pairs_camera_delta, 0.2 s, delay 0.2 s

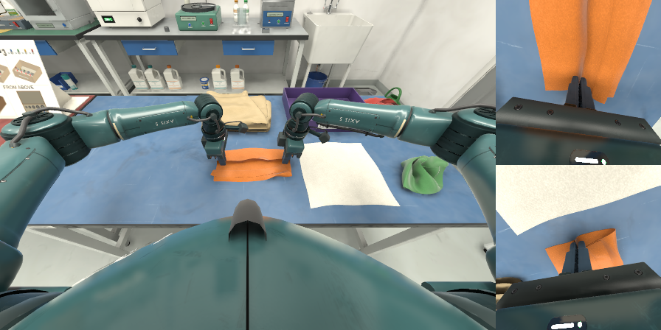R 134 -20 593, -6 62 78, -6 78 -62, 3. L -89 -14 589, 6 63 78, -7 78 -62, 3. Base. Head 0 52. Camera 468, 0 -62 -78

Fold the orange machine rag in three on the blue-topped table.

R: position x=-2 y=-16 z=-28 rotation rx=+0.1 ry=-0.3 rz=-0.4 grip=+3 | L: position x=-2 y=-16 z=-28 rotation rx=+0.0 ry=+0.0 rz=+0.0 grip=+1 | base forward=+0 left=+0 turn_left=+0.0 | head pan=-0.1 tilt=+0.0
